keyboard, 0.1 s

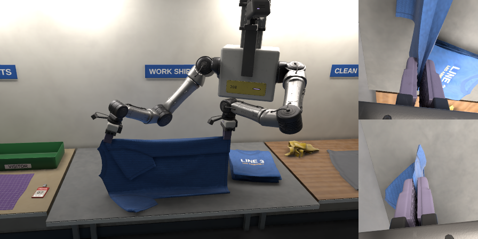R -347 630 1374, -35 94 -4, -13 0 99, 4. L 267 634 1453, 0 100 0, -12 0 99, 8. Base. Camera 944, 1 35 94, 100 -2 0

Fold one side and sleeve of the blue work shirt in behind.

R> a1 f10 w11 x1 L> a1 f10 w11
